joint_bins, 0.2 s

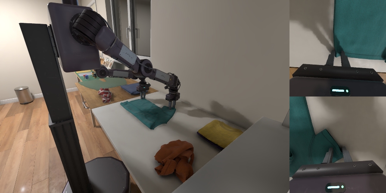R joints 49 -1 -13 21 -24 -67 -58, 629 -159 814, -1 0 -100, 100 -1 -1, 30. L joints 26 2 -10 57 -40 -80 -43, 549 143 814, 0 0 -100, -100 1 0, 20. Torso joints 854. Base. Camera -75 -808 1305, 52 76 -39, 83 -56 -1

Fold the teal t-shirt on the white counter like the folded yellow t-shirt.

132 127 129 122 130 129 125 63 128 128 128 128 128 128 128 39 128 128 128 128
